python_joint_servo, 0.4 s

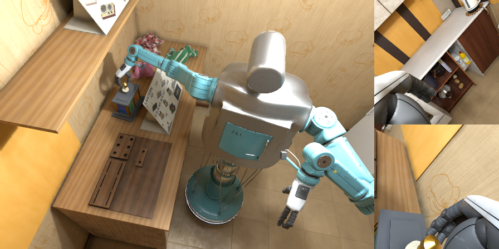R joints -52 32 100 51 82 -75 -66, -144 -747 222, 0 0 -100, 79 -62 0, 23, tips 16 26 124, 24 64 125, 7 64 125. L joints 79 43 -50 137 66 -115 76, 376 171 473, 0 0 -100, -100 0 0, 96, tips 15 12 123, 21 -106 124, 4 -106 125. Torso joints 464. Base. Camera 722 -114 1271, -56 -14 -82, -33 94 7
right.servo_j([-0.905, 0.557, 1.742, 0.893, 1.425, -1.313, -1.156])
right.gripper.move(0.023)
right.move_thumb(0.016, 0.026, 0.124)
right.move_index(0.024, 0.064, 0.125)
right.move_middle(0.007, 0.064, 0.125)
left.servo_j([1.384, 0.750, -0.870, 2.396, 1.156, -2.008, 1.332])
left.gripper.move(0.096)
left.move_thumb(0.015, 0.012, 0.123)
left.move_index(0.021, -0.106, 0.124)
left.move_middle(0.004, -0.106, 0.125)
torso.move(0.464)
base.move(0.000, 0.000, 0.000)

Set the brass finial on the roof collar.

right.servo_j([-0.912, 0.606, 1.753, 0.787, 1.449, -1.341, -1.191])
right.gripper.move(0.008)
right.move_thumb(0.018, 0.041, 0.120)
right.move_index(0.023, 0.055, 0.123)
right.move_middle(0.006, 0.057, 0.122)
left.servo_j([1.383, 0.751, -0.870, 2.396, 1.156, -2.007, 1.332])
